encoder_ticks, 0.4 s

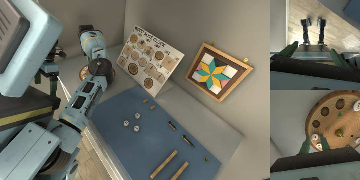R joints 139 -1 -91 53 -80 96 -103, 626 9 73, -1 0 -100, -39 -92 0, 32. L joints 141 6 -69 107 -48 100 -82, 285 -26 176, -38 1 -93, -22 -97 8, 110. Torso joints 226. Base. Camera 62 -487 624, 66 20 -73, 41 -91 12
3626,2042,1016,2647,1132,3142,875,32,3656,2118,1262,3265,1503,3185,1117,110,226,0,0,2048

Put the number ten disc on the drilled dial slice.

3663,2212,1035,2873,1162,3165,954,32,3659,2117,1264,3264,1504,3186,1117,110,224,0,0,2048
